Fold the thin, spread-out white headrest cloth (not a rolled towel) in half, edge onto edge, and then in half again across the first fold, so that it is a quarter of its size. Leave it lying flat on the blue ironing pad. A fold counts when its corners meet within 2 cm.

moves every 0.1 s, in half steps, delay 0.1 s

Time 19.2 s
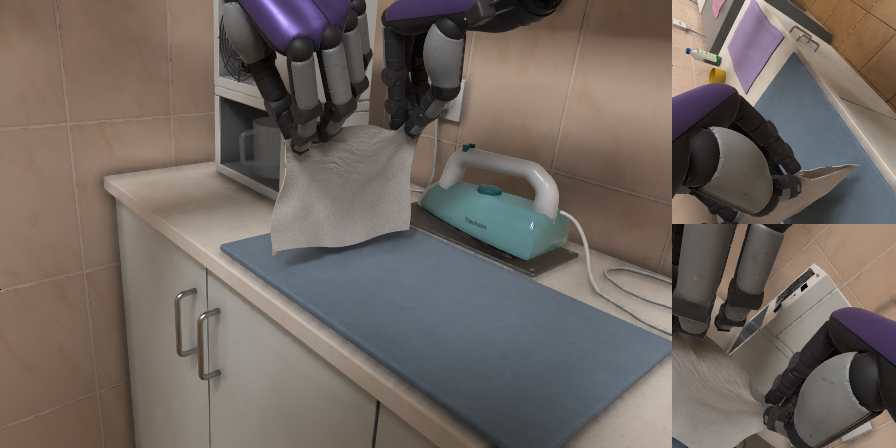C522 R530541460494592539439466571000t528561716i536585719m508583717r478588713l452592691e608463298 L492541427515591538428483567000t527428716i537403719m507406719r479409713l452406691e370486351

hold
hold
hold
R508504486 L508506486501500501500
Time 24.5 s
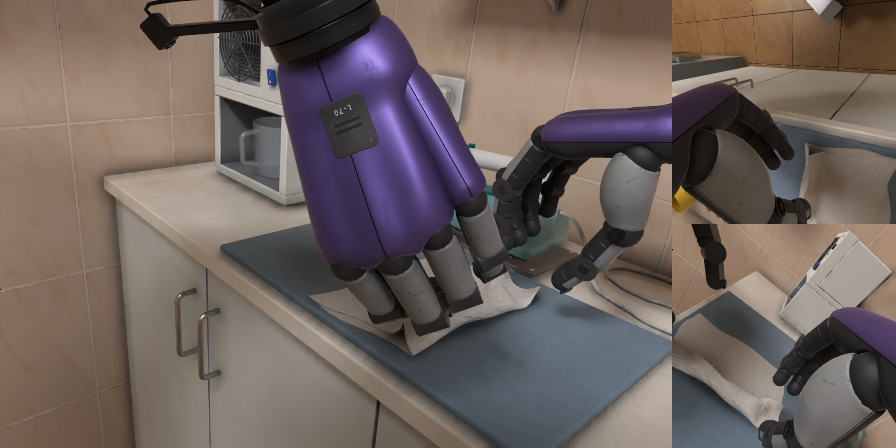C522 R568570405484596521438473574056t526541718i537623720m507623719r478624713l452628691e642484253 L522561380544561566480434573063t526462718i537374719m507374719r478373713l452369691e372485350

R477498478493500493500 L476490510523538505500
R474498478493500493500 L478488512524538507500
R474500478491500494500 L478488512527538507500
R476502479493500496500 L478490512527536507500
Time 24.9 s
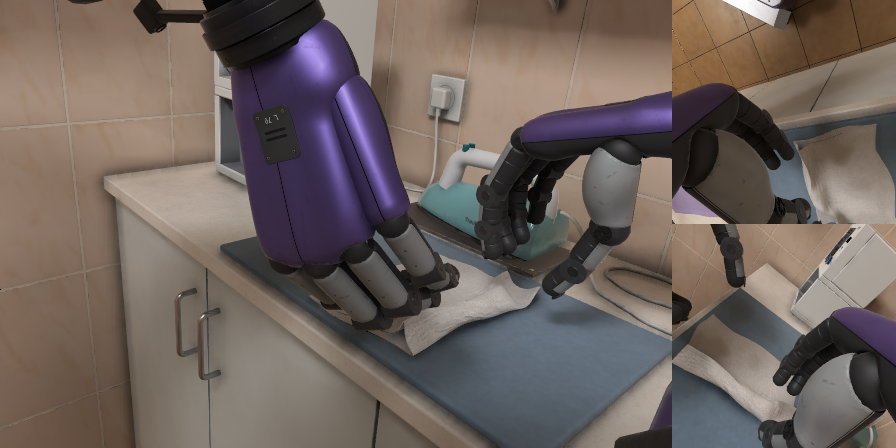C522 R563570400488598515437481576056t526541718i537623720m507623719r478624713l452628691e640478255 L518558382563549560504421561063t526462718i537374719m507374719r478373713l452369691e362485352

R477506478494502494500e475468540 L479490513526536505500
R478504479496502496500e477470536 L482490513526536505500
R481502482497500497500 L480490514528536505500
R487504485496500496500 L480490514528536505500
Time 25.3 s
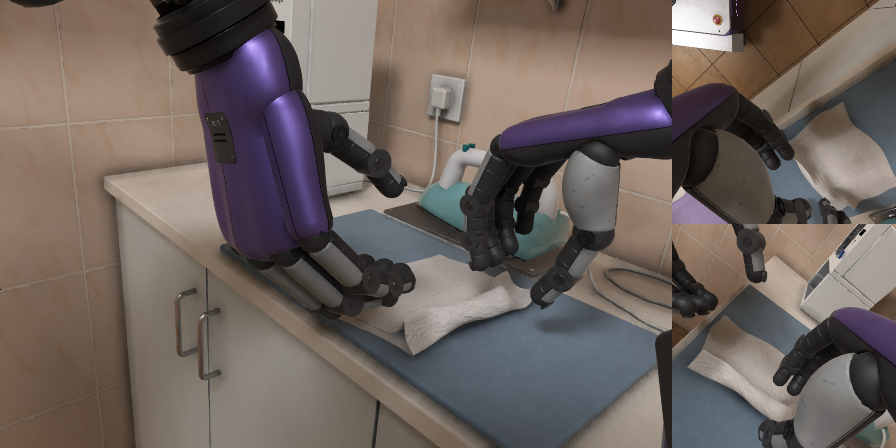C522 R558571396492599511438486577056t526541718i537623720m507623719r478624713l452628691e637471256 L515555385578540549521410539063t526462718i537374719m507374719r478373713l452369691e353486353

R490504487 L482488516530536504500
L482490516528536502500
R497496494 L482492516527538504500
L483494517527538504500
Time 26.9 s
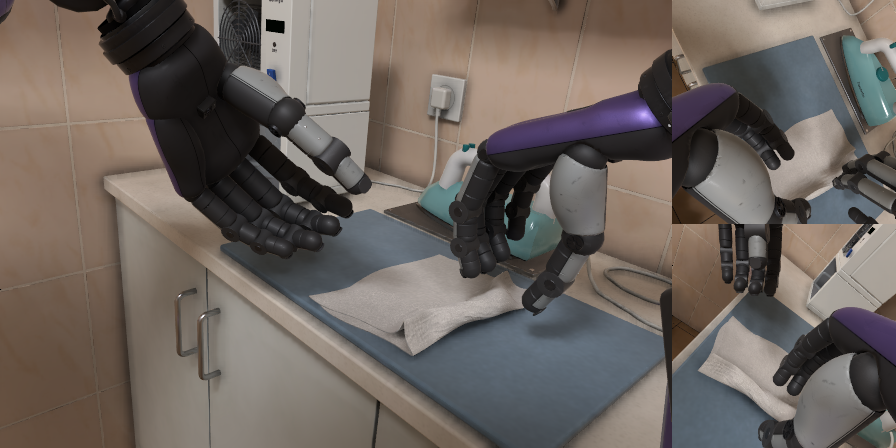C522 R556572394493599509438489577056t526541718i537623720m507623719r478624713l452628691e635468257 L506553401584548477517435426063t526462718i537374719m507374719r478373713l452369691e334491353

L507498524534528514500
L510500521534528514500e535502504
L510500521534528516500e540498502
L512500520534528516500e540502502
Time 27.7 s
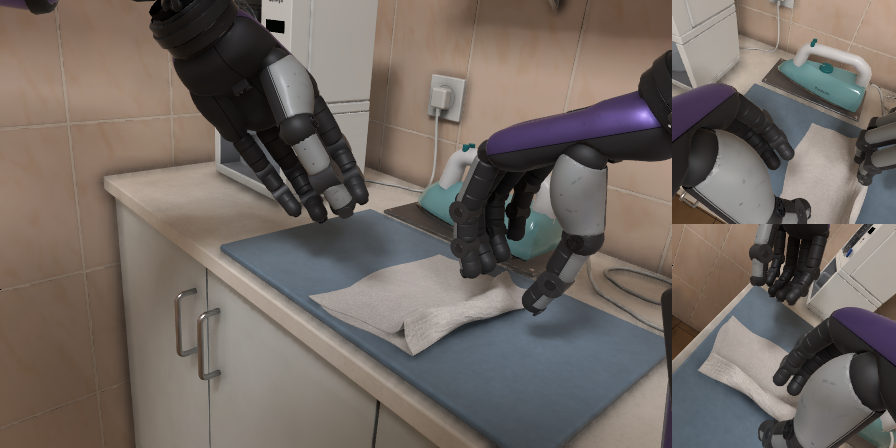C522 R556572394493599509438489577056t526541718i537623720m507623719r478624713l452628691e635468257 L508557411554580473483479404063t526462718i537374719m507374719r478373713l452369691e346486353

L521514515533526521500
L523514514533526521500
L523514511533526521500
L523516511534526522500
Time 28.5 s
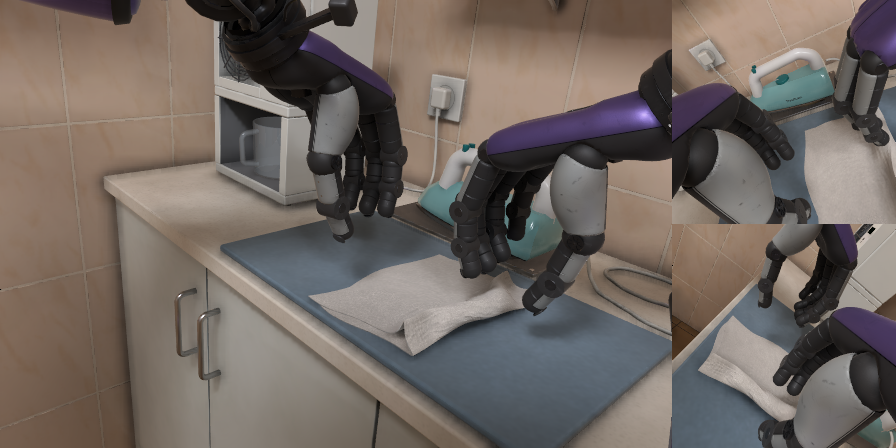C522 R556573394493599509438489577056t526541718i537623720m507623719r478624713l452628691e635468257 L514566420516599499443509419063t526462718i537374719m507374719r478373713l452369691e367482351

L514510500517512508500e526554508
L507508498510506504500e517546505
Le513530504
hold
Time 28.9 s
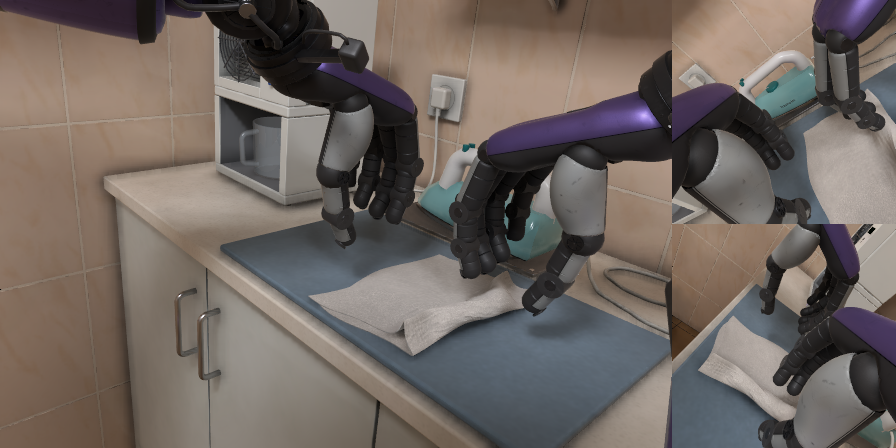C522 R556572394493599509438489577056t526541718i537623720m507623719r478624713l452628691e635468257 L517568423508599510434513426063t526462718i537374719m507374719r478373713l452369691e371487351

hold
L510498498494504497500e517550505
L524502498487510499500e537580505
L534516502480514500500
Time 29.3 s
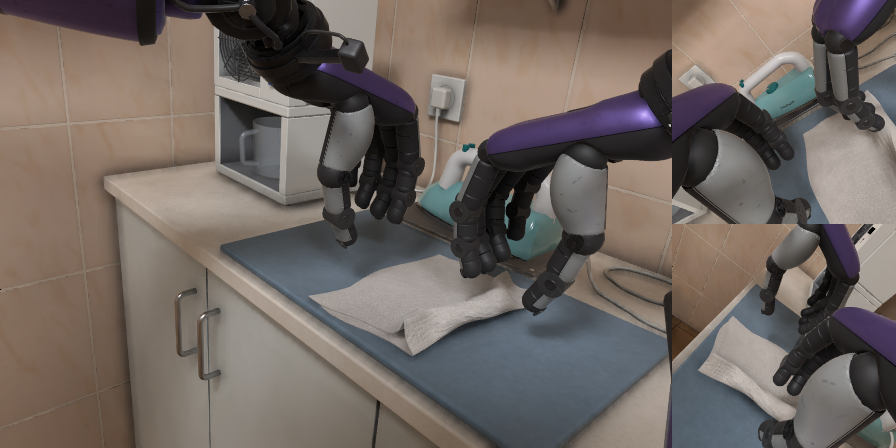C522 R556572394493599509438489577056t526541718i537623720m507623719r478624713l452628691e635468257 L518568422510599509433513427063t526462718i537374719m507374719r478373713l452369691e371490352

L540530505479516499500
L534550502484514496500
L523566497491508494500
L511558497
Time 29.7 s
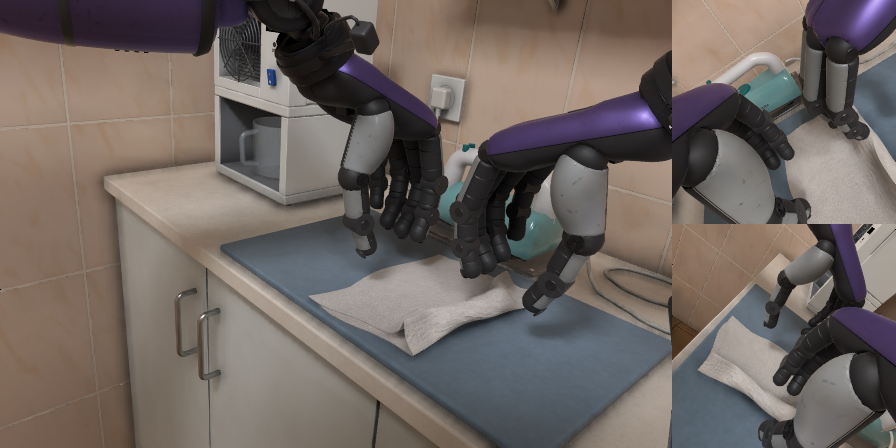C522 R556573394493599509438489577056t526541718i537623720m507623719r478624713l452628691e636468257 L525574422508599491424500435063t526462718i537374719m507374719r478373713l452369691e384503350

L504534499504498496500
L499510496
L497502494
hold
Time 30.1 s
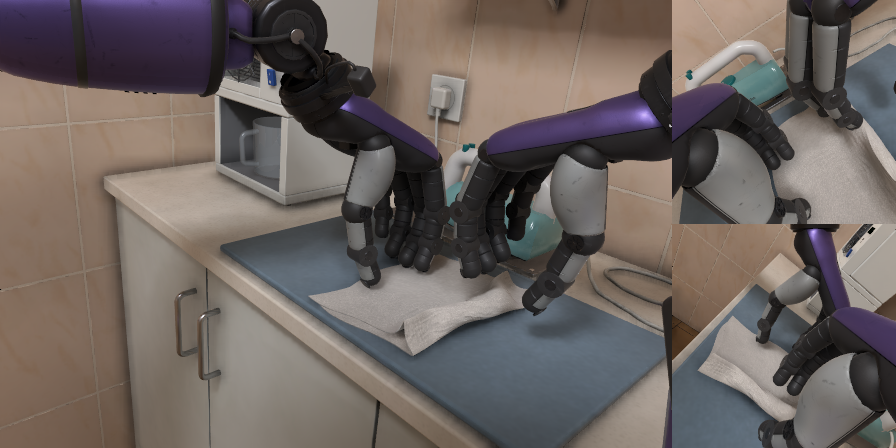C522 R556572394493599509438489577056t526541718i537623720m507623719r478624713l452628691e636468257 L527583422510599490424501436063t526462718i537374719m507374719r478373713l452369691e385509350

hold
hold
hold
hold
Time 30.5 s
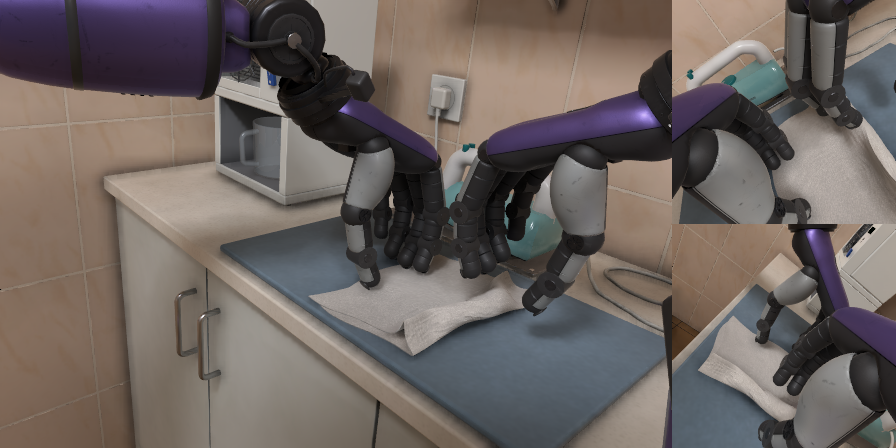C522 R556573394493599509438489577056t526541718i537623720m507623719r478624713l452628691e635468257 L527584422510599490424502435063t526463718i537374719m507374719r478373713l452369691e385509350

L500502497
hold
L499502496
L500504494
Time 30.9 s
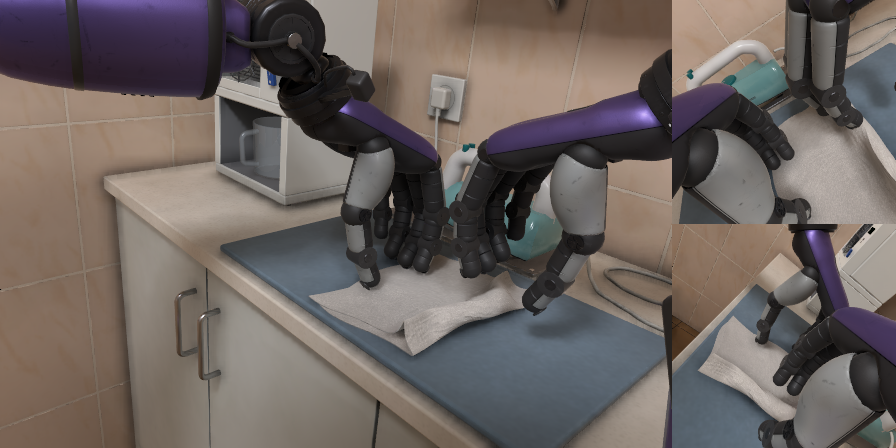C522 R556572394493599509438489577056t526541718i537623720m507623719r478624713l452628691e635468257 L527584422510599490424502435063t526463718i537374719m507374719r478373713l452369691e385509350

L499504496t500499500
hold
L500506494
Lm500500501
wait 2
L499506496
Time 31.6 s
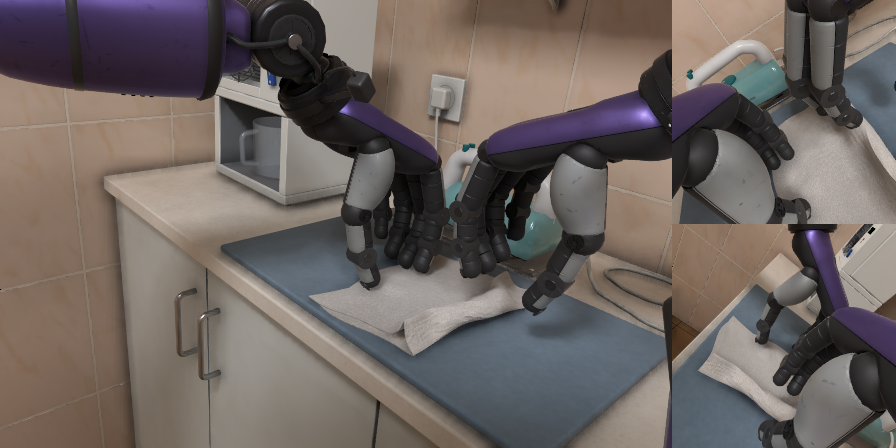C522 R556572394493599509438489577056t526541718i537623720m507623719r478624713l452628691e635468257 L527584422510599491424502435063t526463718i537374719m507374719r478373713l452369691e385509350

L499506496501500496500
hold
Lt500498500
hold
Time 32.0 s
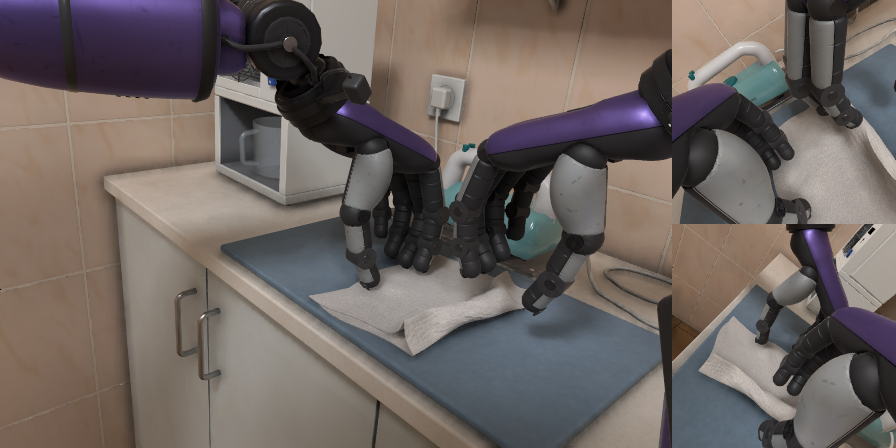C522 R555572394493599509438489577056t526541718i537623720m507623719r478624713l452628691e636468257 L527584422511599491424503435063t526463717i537374719m507374720r478373713l452369691e383509351

L499506496501500499500
L499506496
Lm500500499
hold
hold
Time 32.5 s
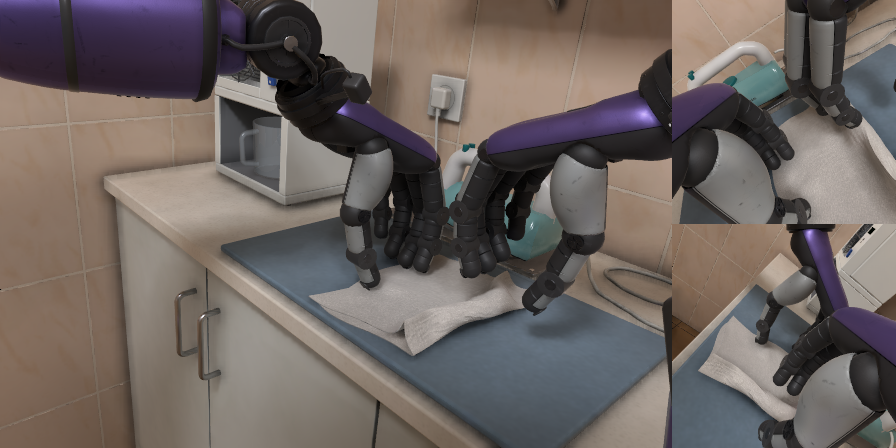C522 R556572394493599509438489577056t526541718i537623720m507623719r478624713l452628691e635468257 L527584422511599491424503435063t526462718i537374719m507374719r478373713l452369691e384509351

Lt500497500i500502500m500502500r500503500l500503500
L499506496t500495500i500504500m500504500r500506500l500505500
L497506494500500500500l500505500
L496506493499500501500t500495500i500504500m500504500r500506500l500505500
L496506493t500501500i500504500m500504500r500506500l500505500
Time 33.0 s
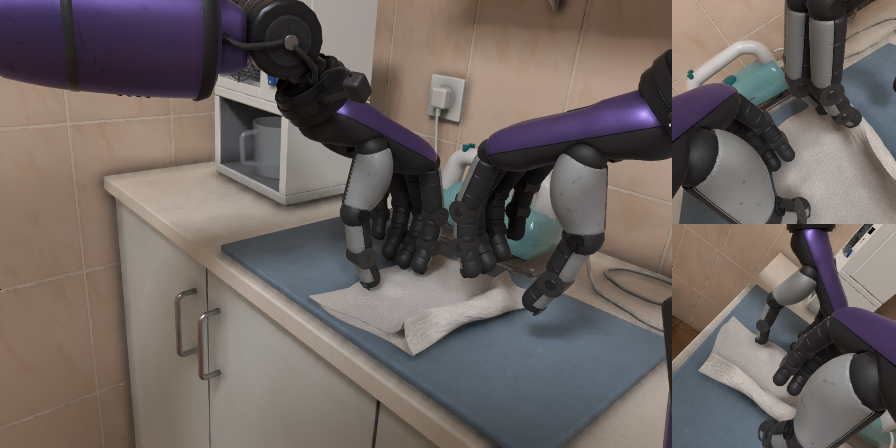C522 R555572394493599509438489577056t526541718i537623720m507623719r478624713l452628691e635468257 L527584422510599490424502435057t526460718i537377719m507377719r478378713l452374691e384509350

L494506492i500504500r500506500l500505500
L491506492i500504500m500499500r500506500l500505500
L491506492i500504500r500506500l500505500
L493506490i500504500r500506500l500505500
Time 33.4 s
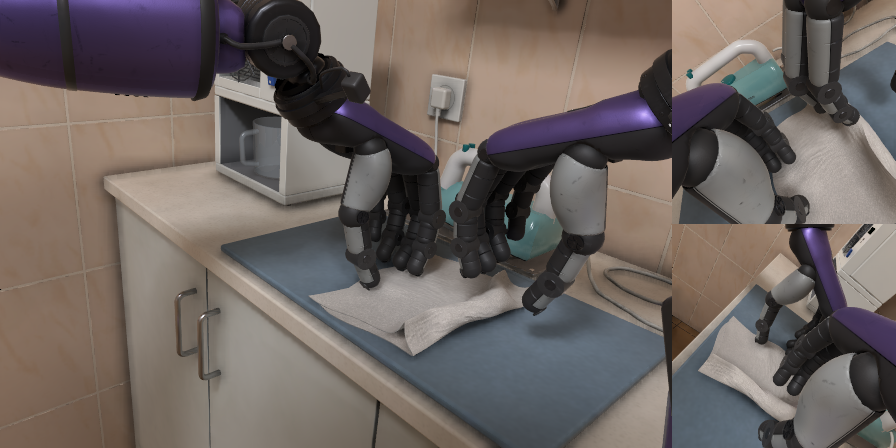C522 R556572394493599509438489577056t526541718i537623720m507623719r478624713l452628691e635468257 L526584421510599491424502435051t526458717i537382719m507379719r478386713l452380691e383509351

L493506490i500504501r500506500l500505500
L493506490i500504500m500499500r500506500l500505500
L493506490i500505500r500506500l500505500
L491506492i500506500r500506500l500505500
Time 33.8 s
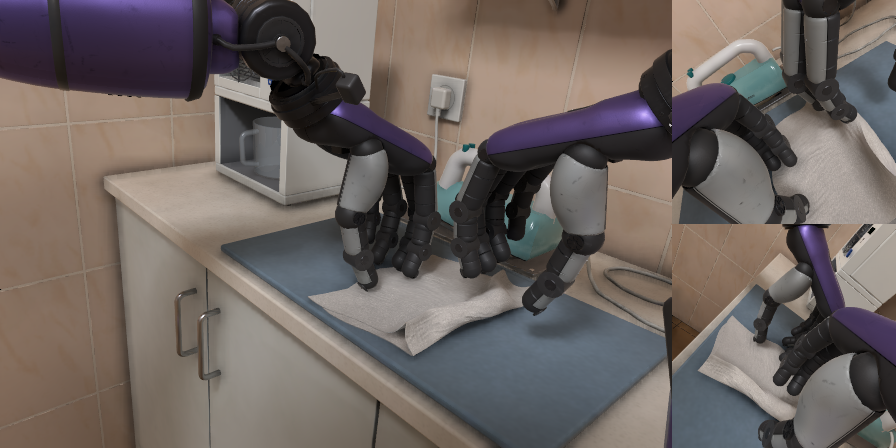C522 R556572394493599509438489577056t526541718i537623720m507623719r478624713l452628691e635468257 L525584420511599491424502435049t527457717i537387720m507376719r478394713l452387691e381509351

L491508492i500505500m500499501r500506500l500505500
L491506492i500506500r500506500l500505500
L490506490i500506500r500506500l500505500
L490508490i500506500m500501500r500506500l500505500
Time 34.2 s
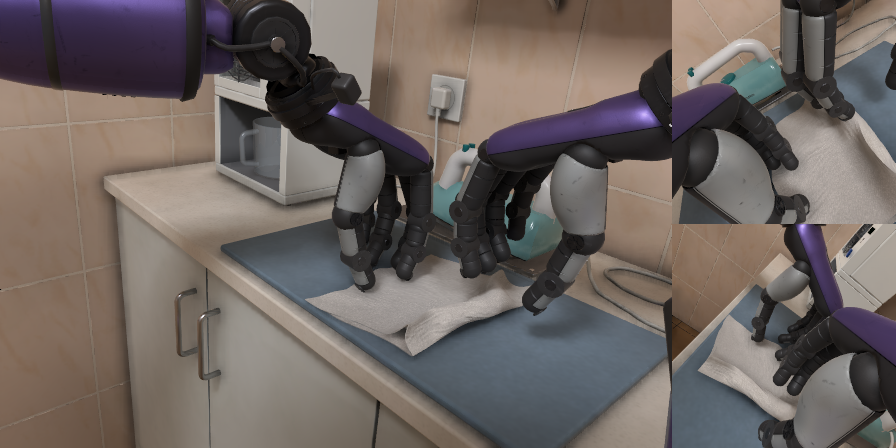C522 R556572394493599509438489577056t526541718i537623720m507623719r478624713l452628691e635468257 L524584420511599491424502435048t527458717i537394720m507373719r478402713l451393691e379509352

L491508492i500506500r500506500l500505500
L493508490i500506500r500506500l500505500
L493508490i500506500m500501500l501505500
L490508490i500506500l501505500
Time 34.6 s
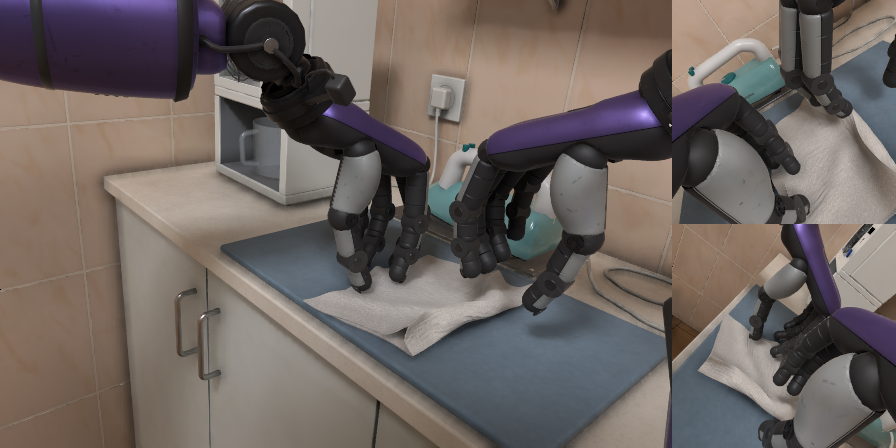C522 R556572394493599509438489577056t526541718i537623720m507623719r478624713l452628691e635468257 L523584419511599491424503435044t527458717i537402720m507372719r478409713l451400691e377508352

L490508490i500507500l500505500
L491508492i500507500m500501500l500505500
L493508493t500491499i500504498m500503499r500484500l500488500
Lt501482497i499508496m500506498r500485500l500487500
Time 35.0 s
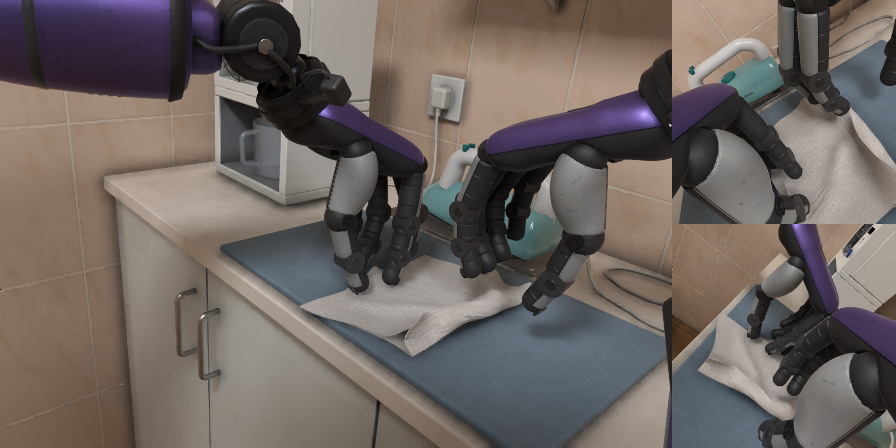C522 R556572394493599509438489577056t526541718i537623720m507623719r478624713l452628691e635468257 L522584418511599491424503435040t527457717i537410720m507372720r478411713l452406691e375508353

Lt501473494i499510495m500509498
Lt501478495i499509497m500508499r500498500l500498500
Lt501487497i499507498m500507500r500502500l500501500
Lt501490498i499508498m500506500r500503500l500503500
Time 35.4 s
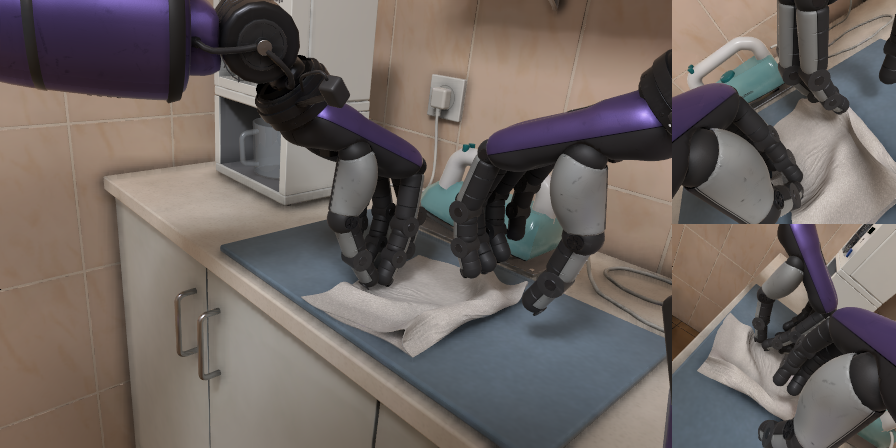C522 R556572394493599509438489577056t526541718i537623720m507623719r478624713l452628691e635468257 L522584418511599491424503436013t527437714i536417717m507378718r478397713l452394691e375508353

Lt501488497m500506499r500504500l500503500
R497500497 L499498496500500500500m500506499r500503500l500504500
Lt501486496m500506499r500503500l500503500
R500498497 Lt502486496i499508497m500504500r500503500l500503500
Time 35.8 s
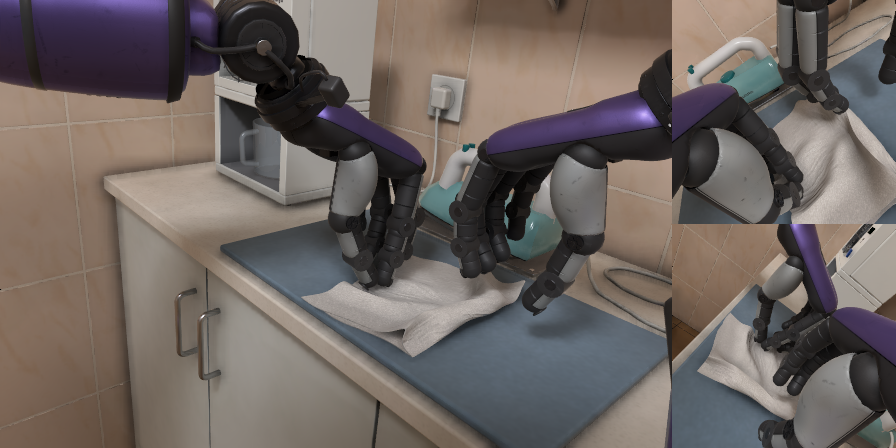C522 R555573394493599509438489577056t526541718i537623720m507623719r478624713l452628691e635468257 L522584417511599491423503436010t527437715i536418718m507384717r478401713l452397691e375508353

Lt502486496l500502500
L500498497t502485496m500502500r500502500l500502500
L499492499r500502500l500502500
L499478499m500502500
